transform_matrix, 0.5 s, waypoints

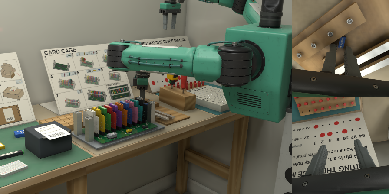R 683 -363 347, 0 0 -100, 21 98 0, 50. L 614 -39 29, 0 0 -100, -56 83 0, 15. Base. Camera -333 1298 549, 54 -79 -29, -82 -58 3
right matrix: -0.977 0.211 -0.005 0.683 0.211 0.977 -0.003 -0.363 0.004 -0.004 -1.000 0.347; gripper: 0.050
left matrix: -0.830 -0.558 0.004 0.614 -0.558 0.830 0.000 -0.039 -0.004 -0.003 -1.000 0.029; gripper: 0.015
base: 0.000 0.000 0.000

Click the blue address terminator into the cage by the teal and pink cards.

right matrix: -0.977 0.211 -0.005 0.683 0.212 0.977 -0.004 -0.363 0.003 -0.005 -1.000 0.347
left matrix: -0.830 -0.558 0.005 0.614 -0.558 0.830 0.000 -0.040 -0.004 -0.003 -1.000 0.025; gripper: 0.009
